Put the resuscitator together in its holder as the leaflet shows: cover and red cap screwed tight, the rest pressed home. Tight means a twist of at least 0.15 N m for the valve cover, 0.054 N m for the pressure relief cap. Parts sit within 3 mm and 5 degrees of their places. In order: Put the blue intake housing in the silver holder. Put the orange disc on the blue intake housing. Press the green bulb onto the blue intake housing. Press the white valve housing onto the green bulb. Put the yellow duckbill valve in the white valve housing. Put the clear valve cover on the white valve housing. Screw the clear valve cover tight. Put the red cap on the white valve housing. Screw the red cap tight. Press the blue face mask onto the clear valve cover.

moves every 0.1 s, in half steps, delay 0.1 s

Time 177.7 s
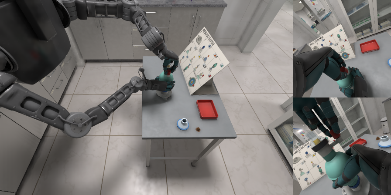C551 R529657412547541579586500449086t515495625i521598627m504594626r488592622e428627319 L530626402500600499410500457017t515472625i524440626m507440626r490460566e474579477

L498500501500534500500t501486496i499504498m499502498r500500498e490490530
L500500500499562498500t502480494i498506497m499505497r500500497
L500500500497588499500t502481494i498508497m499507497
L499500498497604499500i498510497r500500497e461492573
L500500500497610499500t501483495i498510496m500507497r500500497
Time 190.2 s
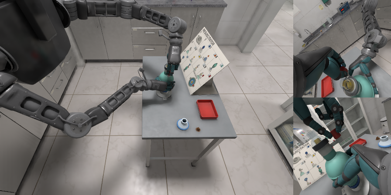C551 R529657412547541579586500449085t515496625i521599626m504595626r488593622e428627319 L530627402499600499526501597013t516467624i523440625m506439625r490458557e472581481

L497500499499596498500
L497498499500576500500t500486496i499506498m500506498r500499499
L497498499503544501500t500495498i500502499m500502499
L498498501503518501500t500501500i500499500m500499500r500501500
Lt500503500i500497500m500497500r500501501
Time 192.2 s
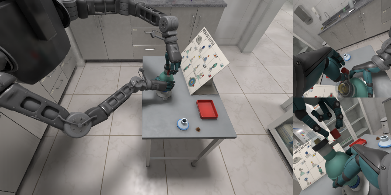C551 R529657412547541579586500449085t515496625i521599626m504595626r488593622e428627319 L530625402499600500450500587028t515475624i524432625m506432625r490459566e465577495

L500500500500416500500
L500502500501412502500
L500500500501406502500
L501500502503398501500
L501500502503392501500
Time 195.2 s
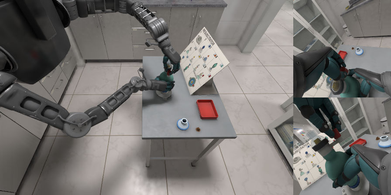C551 R529657412547541578586500449085t515496625i522597627m504595626r488593622e428627320 L530627402500600500429500571013t515469624i523441625m506442625r490459560e465576495

L500500500498584501500r500499497
L500500500498584501500
L499500498497588499500
L499500498497596499500t500484495r500499499
L500500500499604498500
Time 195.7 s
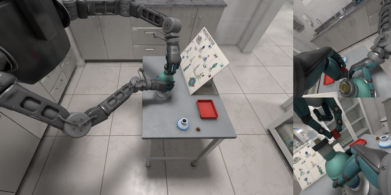C551 R529657412547541578586500449085t515496625i522597627m504595626r488593622e428627320 L530627402499600499489501599013t515469624i523441625m506442625r490458557e467579491

L500500500499610498500
L497500499499604498500
L497500499500586500500
L498500501500560500500e522484434
L501500502502530499500t498483495m500507497
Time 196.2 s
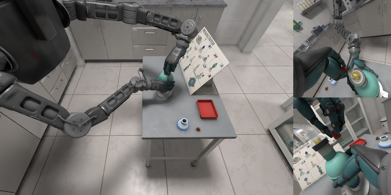C551 R529657412547541578586500449085t515496625i522597627m504595626r488593622e428627320 L529627401499600498567502574013t517469624i523441625m506443625r490457556e476581469

L501498502502510499500
hold
Lt496483494
Lt498491497i500505498m500504498
Lt500499500i500501500m500501500
Lt500502500i500498500m500498500
Lt500504500i499496500m500496500
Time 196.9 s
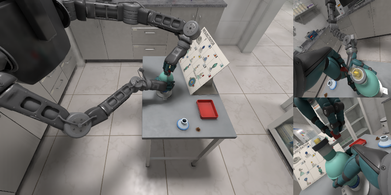C551 R529657412547541578586500449085t515496625i522597627m504595626r488593622e428627319 L530627401499600499572502569015t518471625i524440626m506442625r490457556e477579465

Lt499506500i500491500m500489500r500501502
Lt498506500m500489500r500501505
Lt498501500i500495500m500493500r500502506
Li500499500m500499500r500502506
Rt499521502i499496501r500494501 L501496502500492500500r500501505
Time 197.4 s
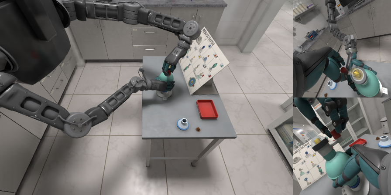C551 R529657412547541578586500449085t515496625i522597627m504595626r488593622e428627319 L529627402499600499573502569030t516476625i523431626m506431625r490459562e477579465

L501488502502472499500
L501486502502448499500
Rt498521502r500496500 L500492500501426502500r500500501
L501498502501414502500e468504585
L501500502501408502500
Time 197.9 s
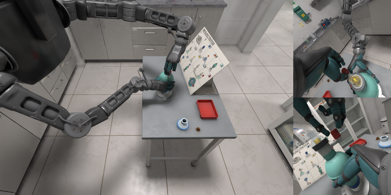C551 R529657412547541578586500449085t515496625i521598627m504595626r487593622e428627319 L530625402499600500532501595029t516475625i523432626m506432625r490460566e473580479

L500504500500414500500
L500512500500430500500
L499516498498452501500
L500510500498476501500
hold
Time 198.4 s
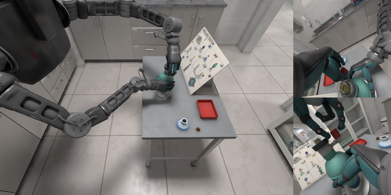C551 R529657412547541578586500449085t515496625i521598627m504595626r487593622e428627319 L530627401499600499480501598028t516475625i523432626m506432625r490460566e467580491

Lt499500500
hold
Lt500494500i500506500m501505500
Rt497521502r501495501 Lt500494500
Lt500494500i500506500m500505500
Lt500500499i500506500m500505500
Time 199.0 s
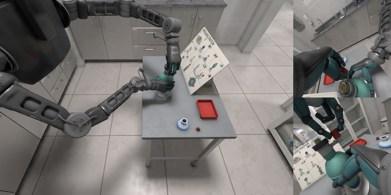C551 R529657412547541578586500449085t515496625i521598627m504595626r488593623e428627319 L530627402499600499480501598019t515470625i523437626m507437625r490460566e467580491

Li500506500m500505500
Rr500496500 Li500506500m500505500
L500500500499510498500i500507500m500499500e503494497
L501500502499528498500t500495499i500502499m500501499
L501500502500552500500t501488498i499504498m500504498r500500498
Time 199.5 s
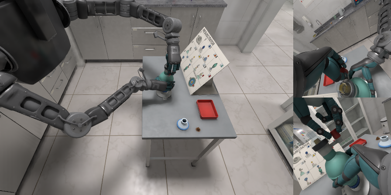C551 R529657412547541578586500449085t515496625i521598627m504595626r488593623e428627320 L530627402500600499488501599016t515473624i524444627m506440625r490460566e468579490

L500502500500574500500t501486497i498505497m499506498r500500497
L499500498497586499500t500490498i499505498
L498500501497592499500t498489497i499507497r500500497
L498500501499586498500t496488496i499508497r500500497e534488414
L499500498500572500500t494487496i498508497m501505498
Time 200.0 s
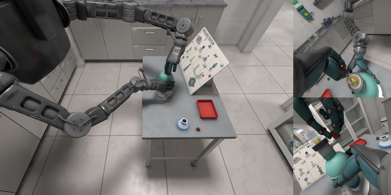C551 R529657412547541578586500449085t515496625i521598627m504595626r487593623e428627320 L530627402499600498556502583011t520469624i524444625m505442625r490460562e475581472

L500500500502550499500t494486495i498508497m501506497r500500497
Lt493486495
L498498501502508499500t491487495m500506497r500499497
Lt490487495
hold
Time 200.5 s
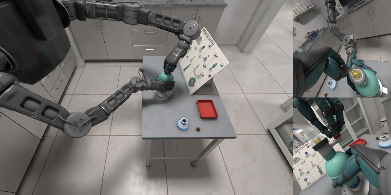C551 R529657412547541578586500448085t516496625i521598627m504595626r487593623e428627320 L530627402499600498573502569010t521468623i524444625m506443625r490459557e477580465

Lt489487495r500499499
hold
hold
Rt495521501i501495501r501495500 Lt488487496i499506498r500499499
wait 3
L502498499t493493498i499503499m500503499
Lt499499500i500501500m500501500
Lt500502500i500498500m500498500
L500498500t499504500i500496500m500496500
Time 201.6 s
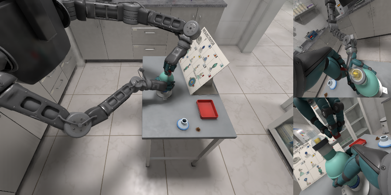C551 R529657412547541578586500448084t515497625i521598627m504595626r488593622e428627320 L530627402499600499573502569011t522469624i524444625m506442625r490457556e477579465

Lt497508500i501488500m500491500r500501502
Lt494508500i500487500m500491500r500501505
Lt495504500i499492500r500501505
Lt496499500i499498500m501498500r500501506
L498496501500490500500r500501505
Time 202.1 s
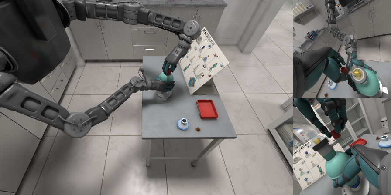C551 R529657412547541579586500449084t514497625i522597627m504595626r488593622e428627320 L530627402499600498573502568031t517477624i524431625m506432625r490458561e477579465

L500488500500472500500i500501500r500501504
L501486502501448502500t499499500
L501492502501428502500e476502578
L501498502501414502500r500500501
Rt498521502i499496501m500488500r500494501 L501500502501408502500
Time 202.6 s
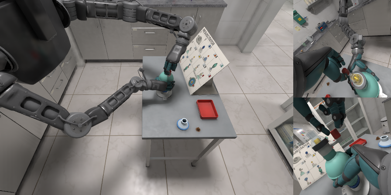C551 R529657412547541579586500449084t514497625i522597627m504595626r488593622e428627319 L530624402499600499547501588028t515475624i524432625m507432625r490460565e474580475

L500504500500414500500
L500512500500430500500
L500514500498452501500
Rt498521502r500495500 L500510500498476501500e491494516
hold
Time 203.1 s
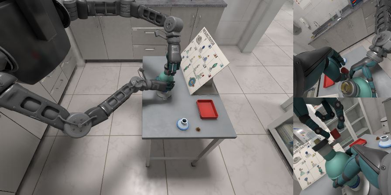C551 R529657412547541579586500449085t514496625i521598627m504595627r488593623e428627319 L530626402499600498482501598028t515475624i524432625m507432625r490460566e467579491

hold
hold
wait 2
L499502503
hold
hold
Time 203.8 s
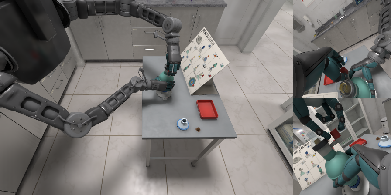C551 R529657412547541579586500449085t515496625i521598627m504595627r487593622e428627319 L530627402499600498481501598027t515474624i524432625m507432625r490460566e467579491

hold
Lt500496500i500505500m500504500
hold
Lt500496500i500505500m500505500
Lt500496500i500505500m500505500
Lt500501500i500505500m500505500
Li500505500m500505500
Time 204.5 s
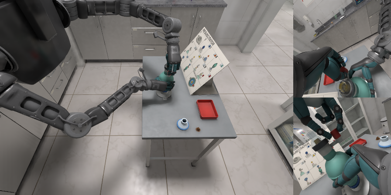C551 R529657412547541579586500449085t515496625i521598627m504595627r487593622e428627319 L530627402499600498481501598018t515470624i524438625m507437625r490460566e467579491

Lm500499500
Lt500492498i499502499m499501499r500500499
Lt501484496i499504498m499504498r500500497
Lm500506498
L500500500500508500500t501488497i499505498r500500497
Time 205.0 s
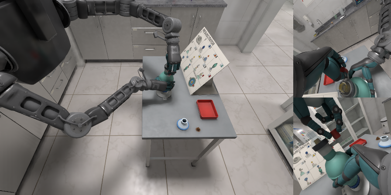C551 R529657412547541579586500449085t515496625i521598627m504595627r487593622e428627319 L530627402499600498481501598014t515469624i524441625m506439625r490459564e467579491

L500498500500526500500r500500497
L500498500498550501500
L500500500497572499500t500489497r500500497
L499500498497586499500
L497500499499592498500t496489497i499506498r500499497e539496412
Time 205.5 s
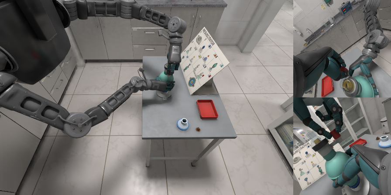C551 R529657412547541578586500449085t515496625i521598627m504595627r487593622e428627319 L530627402499600498519502598013t519469624i524440625m507441625r490459560e472582481

Rt499521502i500495501 L497500499499588498500t494488496i499508497r500499497
L498500501499572498500t492487496i499509497m500504498
L498500501500550500500t490486495r500499498
Li499506498m500506497
Lt490486495r500499499
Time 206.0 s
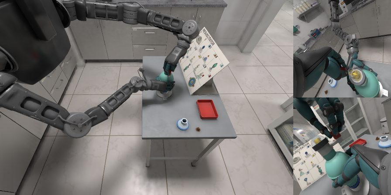C551 R529657412547541578586500448085t516496625i521597627m504595627r487593622e428627320 L530627402498600498572503570010t522467624i524443624m506441625r490458556e477580465

L501498502t489487495
hold
L500498500500502500500t493493498i499503499m500503499
Lt499499500i500501500m500501500
Lt500502500i500498500m500498500
Lt500504500i500496500m500496500
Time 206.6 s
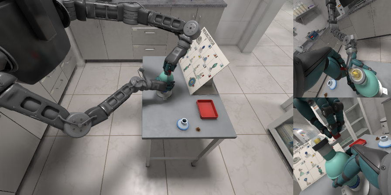C551 R529657412547541578586500448085t516496625i521597627m504595627r487593622e428627320 L530627402498600498572503569012t523468624i524442625m506441625r490457555e477580465

Rt497521501 Lt497506500i500491500m500492500r500501502
Lt494507500m500492500r500501505
Lt494504500r500501506
Lt496501500i500498500r500501506
L500500500r500501505
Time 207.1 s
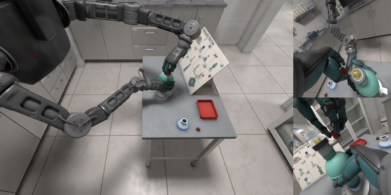C551 R529657412547541578586500449084t515497625i521597627m504595627r487593622e428627320 L530627402498600498573503569028t516475624i524433625m506431625r490459562e477580465

L500496500t499499500r500501504
L500488500t499500500
L500480500499498498500
Rt498511502i500497501m500493500r500497500 L501474502499490498500
Rt500501500i500499500m500499500r500499500 L501468502500478500500
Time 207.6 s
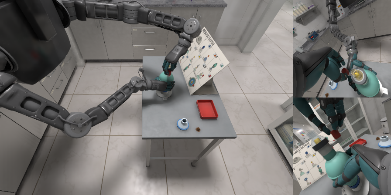C551 R529657412547541578586500449084t515496625i521597627m504595627r487593622e428627319 L530624402499600498572502569028t515475624i524433625m506431625r490460566e477579465

R497498499t500498500i500502500m500502500r500502500 L501466502500464500500e491486544
R495496491t500497500i500503499m500505500r500505500 L498466501500450500500e486486559
R486488480t501496499i500504499m500510500r500509500 L498468501500444500500
R477480462t501496499i500506498m500509499r500509500 L498468501498444501500
R472474449i500507498r500508499e486496435 L500472500498452501500
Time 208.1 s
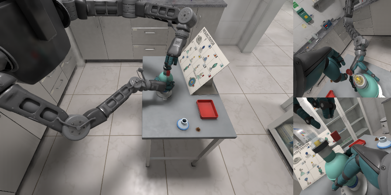C551 R527655410547541579586500449096t515490624i521600626m504602627r487600623e427627317 L530615402500600498541502591028t515475624i524432625m506431625r490460566e474576477

R470474443i500505499r500505499e484492431 L499480498498466501500
R473476452 L499490498500480500500
R481482467 L500496500
R488490481
hold
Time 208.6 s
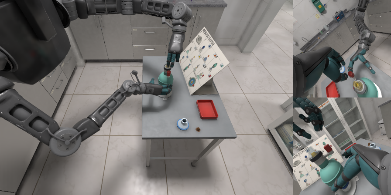C551 R520649398547541578586500449096t515488623i521604625m504606626r487606622e423626302 L530612402501600497520502598028t515475624i524432625m506431625r490460566e471575484

R499498498
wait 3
Ri501501499r500494501
Rm501501499r500468498
Ri502502499r502439474
Ri502504499m502501500r502445453
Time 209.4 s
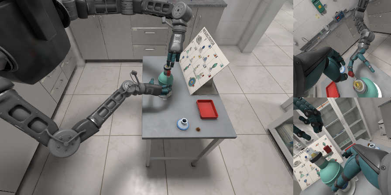C551 R520649398547541579586500449096t515487623i522602625m504606626r487595623e422626301 L530612402501600497520502598028t515475624i524432625m506431625r490460566e471575484

Rr504471451
Rm501500500r501493473
hold
Rr500500495
R502500495t500511501i500489501m500489500 L498498505500496500500
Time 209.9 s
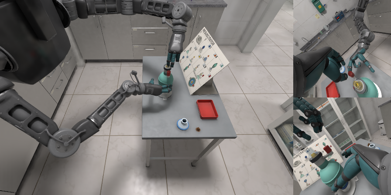C551 R520649398547541579586500449096t515487623i523606624m506607625r490540570e422626301 L530612402501600497520502598028t515475624i524432625m506431625r490460566e471575484

R507496485500502500500t500512501i500488501m500487500 L492496514500488504500
R515492462498506501500t500514501i500488500m500488500 L485494527501474508500
R525488437498510501500i500489499m500488500e500484468 L475492546501458515500
R537490413498516501500i500489500m500488500e499480460 L466492567499444520500
R544494396496518501500i500494500m500495500 L457494583496430523500
